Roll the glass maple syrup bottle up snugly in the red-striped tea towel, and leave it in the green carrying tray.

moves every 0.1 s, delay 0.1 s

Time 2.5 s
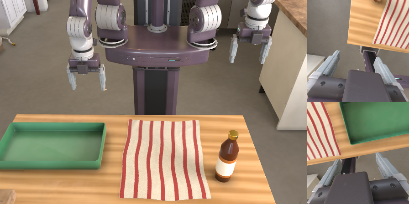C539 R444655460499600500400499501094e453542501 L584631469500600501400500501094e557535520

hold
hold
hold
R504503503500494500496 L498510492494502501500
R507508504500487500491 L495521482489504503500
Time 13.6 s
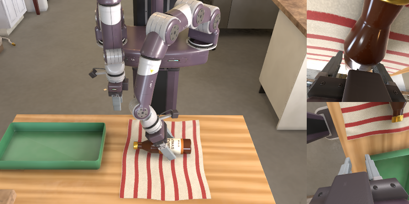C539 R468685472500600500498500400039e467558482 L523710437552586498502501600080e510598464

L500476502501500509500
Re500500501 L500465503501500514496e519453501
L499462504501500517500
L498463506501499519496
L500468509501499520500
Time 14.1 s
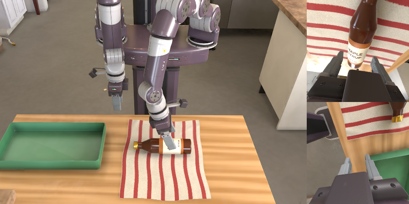C539 R468685472500600500498500400039e467558482 L522694438529596499502500600072e520576467

L504476517502500520492
L510487527502500519500
R509503501 L517496537501500515489
R523510500 L523500545500500509500
R536516500499500500500 L527505549500500504489
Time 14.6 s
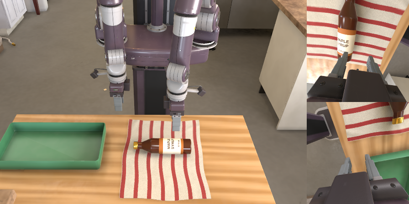C539 R472687472500600501498501400039e470560481 L528687453501600500502500600053e533562471

R544520499 L527510550
R544525499 L522520542
R536529499 L513534526
R525530498 L506541513
R511526498 L501535505
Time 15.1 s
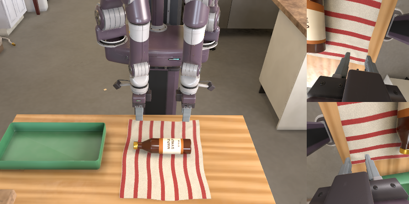C539 R490700472499600500498500400039e487571477 L537699470499600500502500600042e536569468

R503518499 L499523502500500499497
R500507500
Re489504515 L500501502
R500499501e489502515 Le501500499
hold
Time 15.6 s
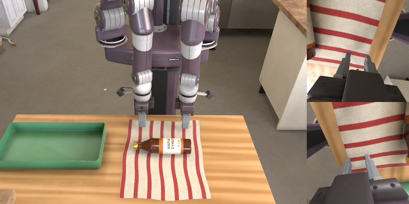C539 R492706471500600500498500400039e490579476 L537707471500600500501500600039e534580462

hold
hold
hold
hold
hold
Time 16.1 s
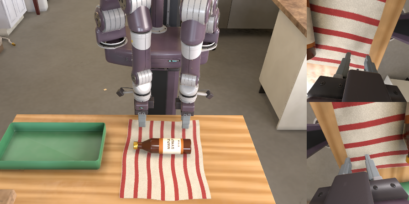C539 R492706471500600500498500400039e488580480 L537707471500600500501500600039e534580462

R498507500 L500506501
R496515499 L500512501
R497515499 L500512501
R499510500 L500509501
R500504501
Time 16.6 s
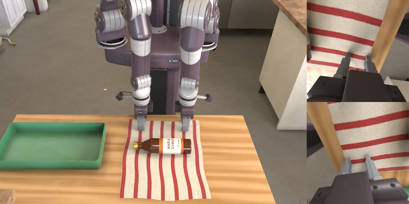C539 R491711471500600500498500400039e488584477 L537711471500600500501500600039e533584460

R500504501500500500490 L500503501499500501490
R500504500e503504494 L500503499e501504500
R500504498500500500490e502504493 L500503496500500500490e502503500
R499504496500500500490 L500503494500500500490e500503498
R499504495499500500490 L500503494499500500490
